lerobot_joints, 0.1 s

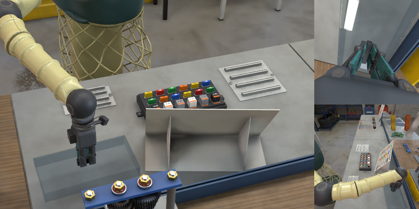R joints 100 52 71 63 100 84 -69, 891 -576 119, 0 -1 -100, 98 -21 0, 14. Torso joints 623. Base. Camera 1935 -1037 1336, -62 43 -66, 56 83 2
{"j1.pos": 100.3, "j2.pos": 52.2, "j3.pos": 71.0, "j4.pos": 62.6, "j5.pos": 100.3, "j6.pos": 83.5, "j7.pos": -69.2, "grip.pos": 12, "t1.pos": 623.1, "forward.pos": 0.0, "left.pos": 0.0, "turn_left.pos": 0.0}

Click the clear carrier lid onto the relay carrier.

{"j1.pos": 104.5, "j2.pos": 58.7, "j3.pos": 70.2, "j4.pos": 74.6, "j5.pos": 99.3, "j6.pos": 85.3, "j7.pos": -63.4, "grip.pos": 0, "t1.pos": 623.1, "forward.pos": 0.0, "left.pos": 0.0, "turn_left.pos": 0.0}
